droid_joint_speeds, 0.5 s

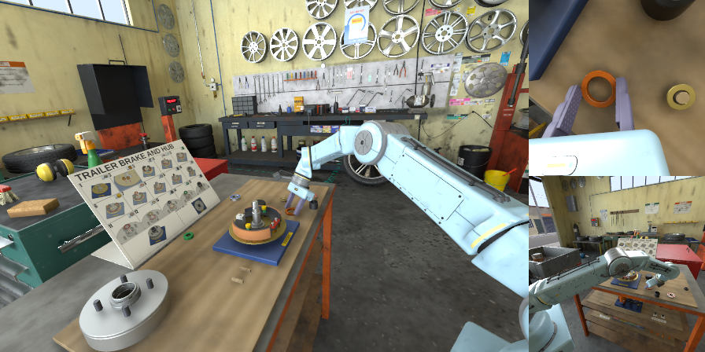R joints 25 67 12 51 -1 83 47, 725 -142 28, 9 53 -84, 98 -18 0, 47. Torso joints 503. Base. Camera 137 382 451, 76 -55 -36, -61 -79 -8

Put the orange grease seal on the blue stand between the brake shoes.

[-0.02, -0.08, -0.01, -0.02, -0.07, 0.14, -0.05, 0.51, 0.000, 0.000, 0.000, 0.000]
